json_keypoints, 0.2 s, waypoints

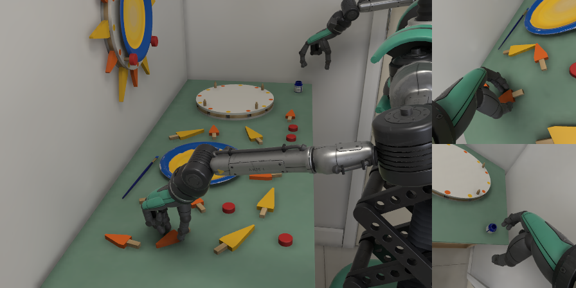R 437 -404 108, -3 0 -100, 99 -12 -3, 71, tips 15 4 124, 24 90 126, 7 90 126, -10 40 66, -21 39 60. L 454 524 22, -1 0 -100, -98 21 1, 31, tips 15 -25 124, 24 -70 125, 6 -71 125, -10 -40 63, -22 -40 56. Base. Camera 18 1131 603, 42 -78 -46, -89 -46 -3
{"right": {"points": [441.1, -404.5, 228.0, 391.9, -398.7, 109.6, 482.2, -409.7, 106.5], "thumb": [14.5, 4.3, 124.4], "index": [24.0, 90.5, 125.9], "middle": [6.7, 90.1, 125.5], "ring": [-9.8, 40.1, 66.2], "little": [-21.0, 38.8, 59.6]}, "left": {"points": [454.6, 523.8, 141.8, 429.0, 529.7, 22.0, 478.6, 519.0, 21.6], "thumb": [15.0, -24.5, 123.9], "index": [23.8, -70.1, 125.3], "middle": [6.2, -70.6, 125.1], "ring": [-9.9, -40.1, 62.9], "little": [-21.8, -39.9, 55.5]}, "base": [0.0, 0.0, 0.000]}

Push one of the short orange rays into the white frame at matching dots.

{"right": {"points": [474.6, -389.0, 233.8, 413.4, -370.0, 117.0, 523.9, -404.7, 110.9], "thumb": [15.5, -11.8, 123.4], "index": [24.0, 103.0, 125.4], "middle": [6.7, 105.6, 125.5], "ring": [-9.9, 40.2, 65.4], "little": [-21.1, 39.3, 59.2]}, "left": {"points": [454.6, 523.5, 160.2, 423.5, 530.6, 40.4, 484.5, 517.5, 40.0], "thumb": [15.1, -17.5, 124.8], "index": [23.8, -75.7, 125.4], "middle": [6.2, -75.8, 125.1], "ring": [-10.0, -40.4, 65.0], "little": [-21.5, -39.4, 56.8]}, "base": [0.0, -0.2, 0.000]}
